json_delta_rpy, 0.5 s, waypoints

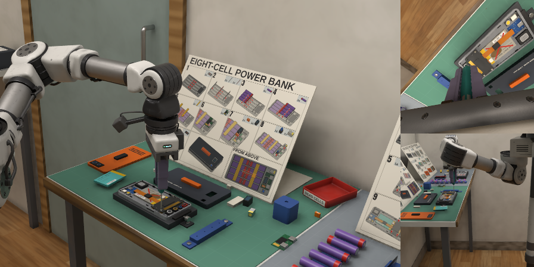R 598 -52 952, 1 0 -100, 28 96 0, 14. Base. Camera 132 -912 1466, 51 77 -38, 84 -53 3

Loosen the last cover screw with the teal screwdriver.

{"arm": {"position": {"x": -0.1, "y": 0.2, "z": -0.8}, "rotation": {"roll": -0.3, "pitch": 0.2, "yaw": 68.7}, "grip": 0.00}, "base": {"forward": -0.7, "left": 0.0, "turn_left": 0.0}}
